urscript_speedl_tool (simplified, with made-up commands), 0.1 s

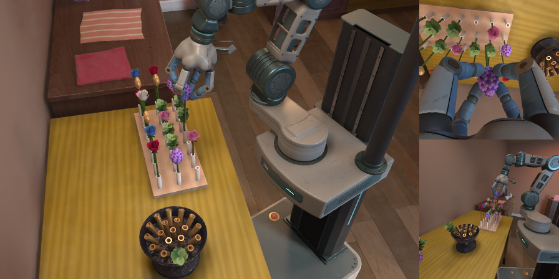R -61 728 901, -26 96 -11, -38 -20 -90, 29, tips 0 -23 156, 22 0 157, 0 25 157, -25 0 157. Base. Camera 1847, 0 71 70, 100 0 0

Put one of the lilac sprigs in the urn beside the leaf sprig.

speedl(in_tool([0.104, 0.216, 0.020, 0.05, -0.17, -0.11]), a=5)
rq_move(232)
set_thumb([0.000, 0.000, 0.000])
set_index([0.000, 0.000, 0.000])
set_middle([0.000, 0.000, 0.000])
set_ring([0.000, 0.000, 0.000])
set_base([0.000, 0.000, 0.00])
